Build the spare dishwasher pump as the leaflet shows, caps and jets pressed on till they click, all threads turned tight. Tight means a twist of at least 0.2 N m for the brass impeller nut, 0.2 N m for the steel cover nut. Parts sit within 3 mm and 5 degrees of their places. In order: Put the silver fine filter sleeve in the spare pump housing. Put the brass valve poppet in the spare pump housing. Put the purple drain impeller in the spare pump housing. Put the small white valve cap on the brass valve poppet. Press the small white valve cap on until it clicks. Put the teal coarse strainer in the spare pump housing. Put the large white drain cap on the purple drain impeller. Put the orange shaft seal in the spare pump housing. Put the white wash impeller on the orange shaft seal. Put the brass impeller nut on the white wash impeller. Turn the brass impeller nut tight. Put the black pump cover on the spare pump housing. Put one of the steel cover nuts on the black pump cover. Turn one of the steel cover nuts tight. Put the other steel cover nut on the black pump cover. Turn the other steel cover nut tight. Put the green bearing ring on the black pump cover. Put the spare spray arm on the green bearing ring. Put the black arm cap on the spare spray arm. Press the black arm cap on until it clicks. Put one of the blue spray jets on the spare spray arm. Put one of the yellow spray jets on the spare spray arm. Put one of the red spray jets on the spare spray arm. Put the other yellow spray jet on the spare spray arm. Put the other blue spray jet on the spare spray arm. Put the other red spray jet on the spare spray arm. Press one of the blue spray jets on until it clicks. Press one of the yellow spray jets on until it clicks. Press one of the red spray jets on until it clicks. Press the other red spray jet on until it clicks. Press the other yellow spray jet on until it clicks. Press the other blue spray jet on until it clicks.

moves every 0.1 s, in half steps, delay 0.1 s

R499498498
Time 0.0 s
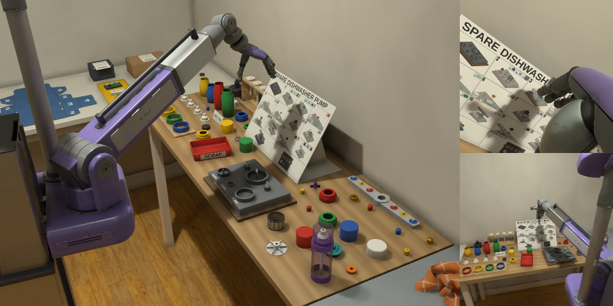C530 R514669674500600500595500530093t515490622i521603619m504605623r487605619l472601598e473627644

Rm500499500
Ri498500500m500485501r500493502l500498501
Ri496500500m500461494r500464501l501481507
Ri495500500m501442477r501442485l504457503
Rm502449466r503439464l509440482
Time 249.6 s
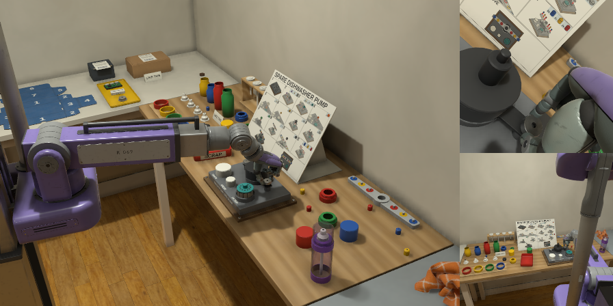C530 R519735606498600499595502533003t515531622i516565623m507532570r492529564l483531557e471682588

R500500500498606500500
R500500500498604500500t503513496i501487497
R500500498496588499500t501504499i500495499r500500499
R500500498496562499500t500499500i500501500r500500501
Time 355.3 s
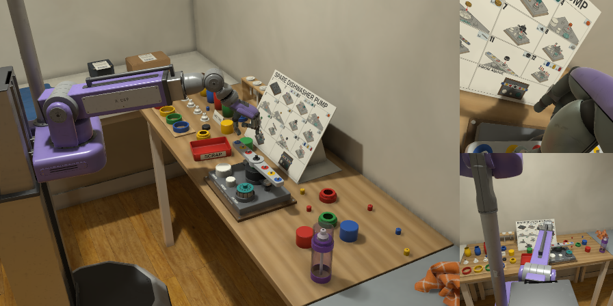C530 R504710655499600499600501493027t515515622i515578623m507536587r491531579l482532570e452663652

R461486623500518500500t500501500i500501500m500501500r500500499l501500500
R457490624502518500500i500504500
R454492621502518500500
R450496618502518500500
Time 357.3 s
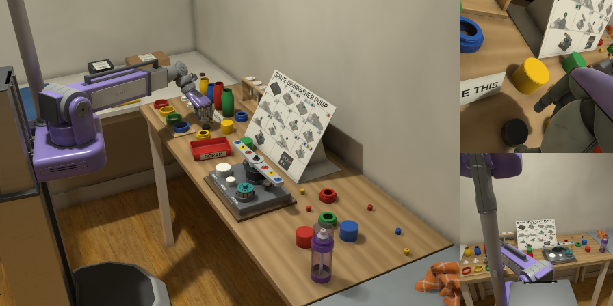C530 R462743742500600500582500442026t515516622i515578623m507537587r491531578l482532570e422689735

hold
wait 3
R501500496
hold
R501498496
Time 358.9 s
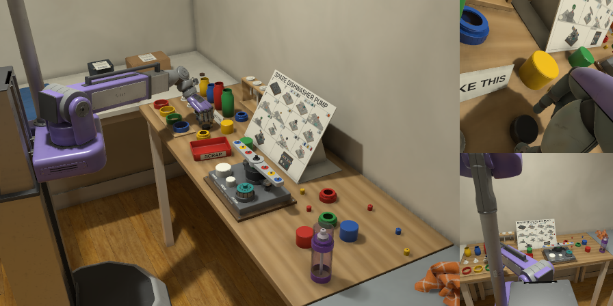C530 R462750742500600500582500442019t515521622i515574623m507537587r491531578l482532570e422695735

Rt500504500i500496500
Rt500504500
Rt500504500i500497500
Rt500502499i500498500
Rt501507498i501493499m500499498r500500497l501500499
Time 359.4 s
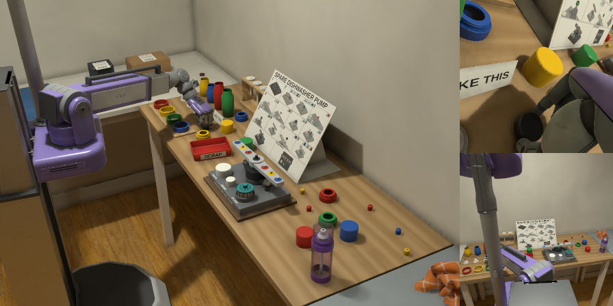C530 R462750742500600500582500442015t515524622i515572623m507537587r491531578l482532570e422695735

Rt501511497i502489498m500498496r500499496l501499496
Ri501489498m500498496r500499496l502499496
Rt501512497i501489498m500498496r500499496l502499496
Rm500498496r500499496l502500496
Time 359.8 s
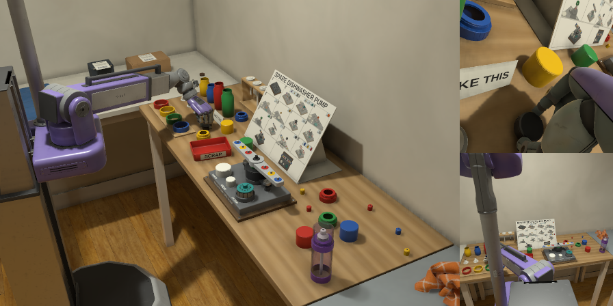C530 R462750742500600500582500442012t515525622i515569623m507535583r491530574l483531565e422695735

Rm500498496r500499496l501499496
Rm500499496r500499496l501499496
Rm500499496r500499496l500500497
R500484498t501517495i502484497m500499496r500499496
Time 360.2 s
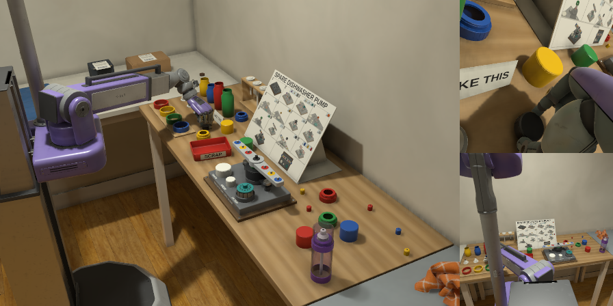C530 R462750742500600500582500442011t515525622i515569623m507533578r492529570l484530560e422695735

R500460498t502522493i503479495m500499496r500499496l500501499
R501428496i503478495m500499496r500500496l500501498
R504400493m500500496r500500496
R513388476m500500497
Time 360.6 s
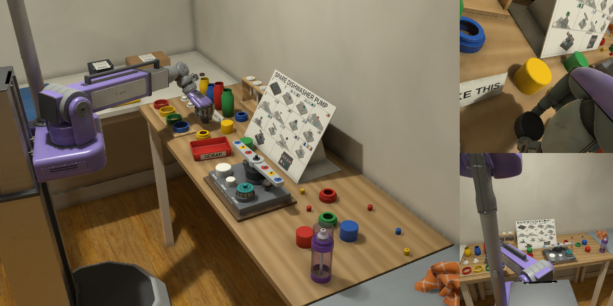C530 R463737742500600500582500442010t515525622i516569623m507532573r492529566l483531558e423685735

R529390453500502500500
R544408430m500500498r500500497l501500500
R558436410
R568464394
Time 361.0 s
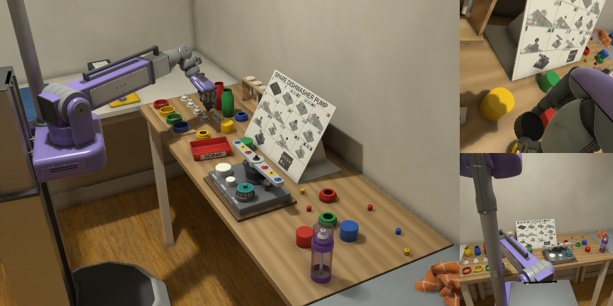C530 R471719729499600500581501442010t515525622i516569623m507532570r492528565l483531556e429670724

R571482388498502498500
R571490386
R567492388
R564492383500502500500
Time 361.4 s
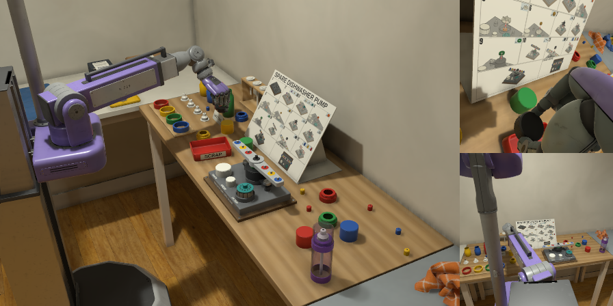C530 R485716707500600500581500441010t515525622i516569623m507532570r492528565l483531556e440667705

R561492380
R557494379
R553492376
R547492375498502498500
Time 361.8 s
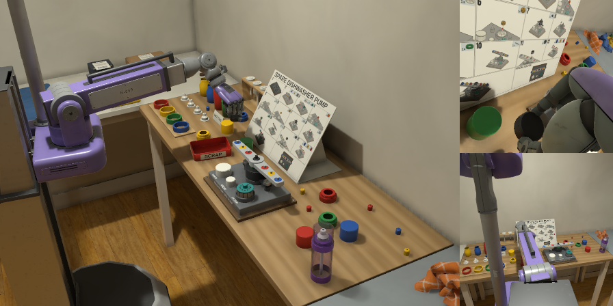C530 R497715683499600501580501441010t515525622i516569623m507532570r492528565l483531556e449666686

R541492374
R536492373
R532492370
R530492371
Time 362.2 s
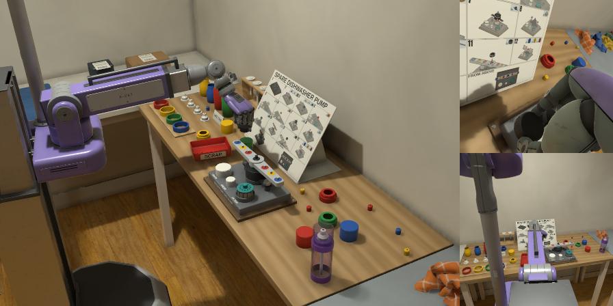C530 R504714657500600501580501440010t515525622i516569623m507532570r492528565l483531556e456665665

R526494371498502500500
R525496374
R523498382
R518506408500502498500
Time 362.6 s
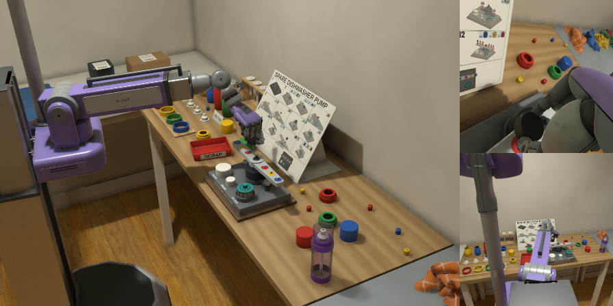C530 R510713632499600500580501439010t515525622i516569623m507532570r492528565l483531556e460664645

R511514437
R505516466
R501508486498500500500
hold
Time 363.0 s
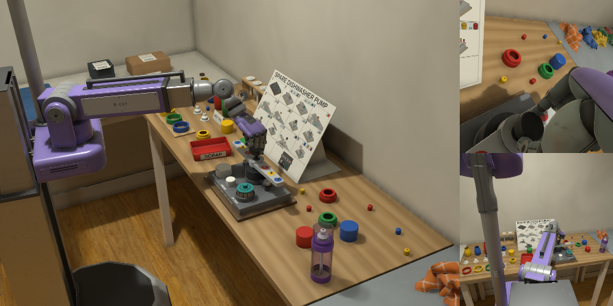C530 R511715623500600501579501439010t515525622i516569623m507532570r492528565l483531556e462667638

hold
Rt503522493
hold
hold
R500498502
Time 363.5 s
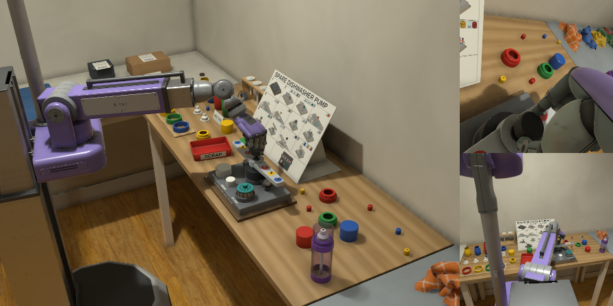C530 R511715623500600500579500439010t516525622i516569623m507532570r492528565l483531556e462667638

R498500502
hold
hold
R500498500
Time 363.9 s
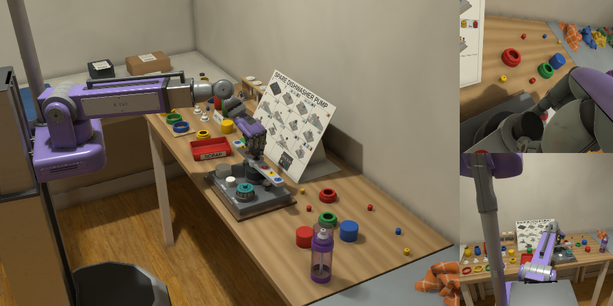C530 R511716623500600500579500439010t516525622i516569623m507532570r492528565l483531556e462667638

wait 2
R498500500
R498504498
R498506498
R498508498
R498508500
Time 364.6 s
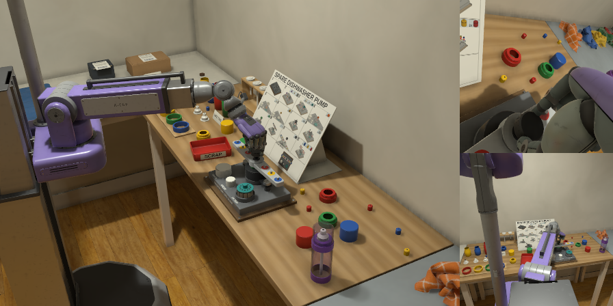C530 R511717623500600500579500439010t516525622i516569623m507532570r492528565l483531556e462668638

R498510500
R500510500
R500508500
R498504500
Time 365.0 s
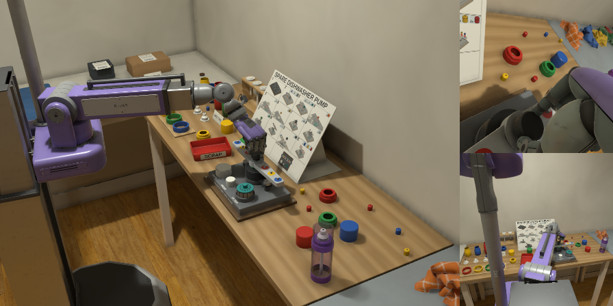C530 R511719623500600500579500439010t516526622i516569623m507532570r492528565l483531556e462670638

hold
hold
hold
Rt501511497i501489498r500500499
Rt500501500i500501500r499500500l499500500
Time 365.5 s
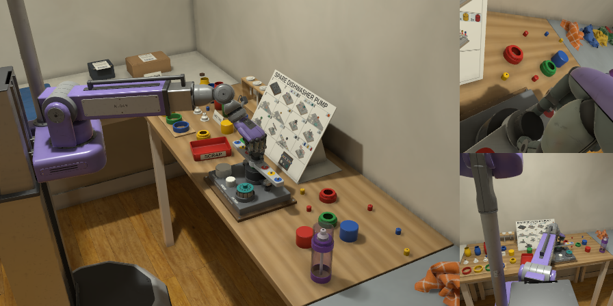C530 R511719623500600500579500439010t516526622i516569623m507532570r492528565l483531556e462670638

Rt500499500r499500500l499500500
Rr500500499l501500500
Rt500499500i500499500r501500500l501500500
Rt500499500i500501500
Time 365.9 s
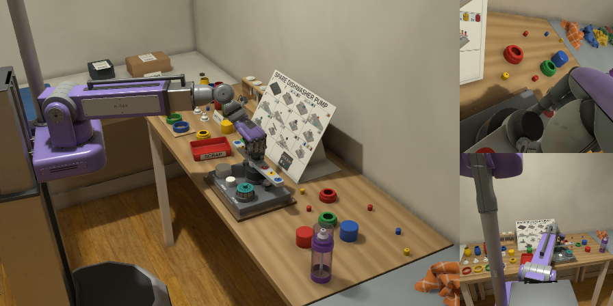C530 R511719623500600500579500439013t516524622i516572623m507532570r492528565l483531556e462670638

R500496500t500495500i500504500m500500501r500500501l500500501
R500494500t500493500i500507500m500500503r499501506l500500506
R500486500t500495500i500505500m499502511l500500510
R498480500t500498500i500502500m499503513l500500506
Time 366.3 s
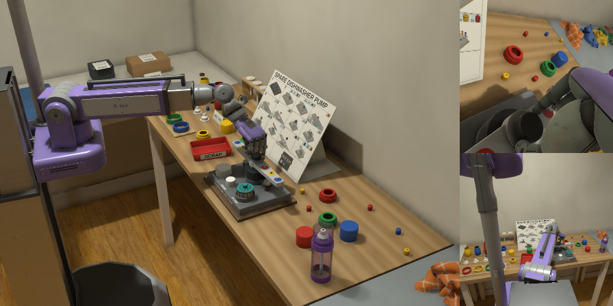C530 R511719623500600500579500439021t516519622i516577623m507532572r492529568l483531559e462669638

R498478500r500501503l500500506
R498480500t499503500i499499500m500503508r500502506l499502508
R500488500t500504500i500497500m500502504
Rt501514497i501487499m500500499r500500501l500501502
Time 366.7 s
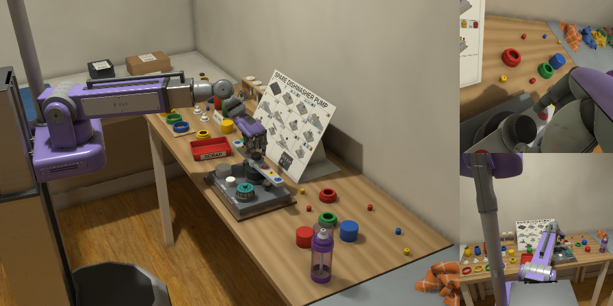C530 R511715623500600500579500439022t515519622i515577623m506536585r492531576l482531568e462666638

Rt500502500i500498500m500500501r500500501l500501502
Rt499502500i499498500
Rt499497501i499501500
Rt501508498i501489498m500500498r500500498l501500499
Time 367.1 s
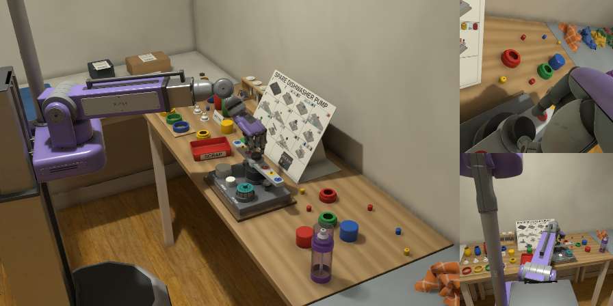C530 R511715623500600500579500439014t515524622i515572623m506536587r492531578l482532570e462666638

Rt500500501i500498500m500501500r500500499l501500500
Rt500502500i500499500
Rt499502501r500500501l500500501
Ri500498500m500500501
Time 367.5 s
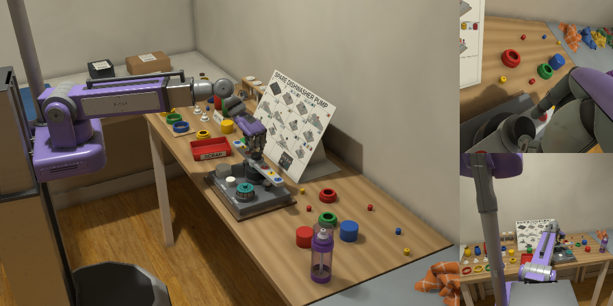C530 R511715623500600500579500439010t515527622i515568623m506537586r492531578l482532570e462666638

Rt500504500
Rt500504500i500498500
Ri500496500
hold
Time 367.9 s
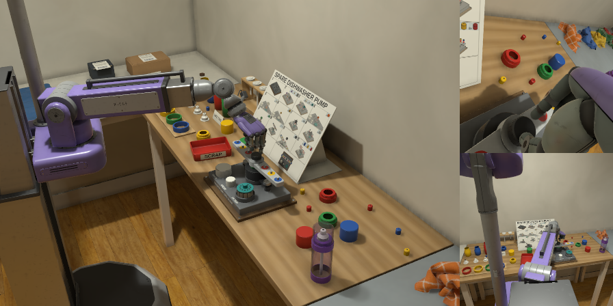C530 R511715623500600500579500439004t515532622i515566623m506537587r492531578l482532570e462666638

Rt501506498i501493499m500499499r500500499l501500500
Rt502517493i503483495m500498496r500499496l501499497
Rt500502499i500497499m500500499r500500499l501500500
Rt499495502i499505501m500501501l500501501
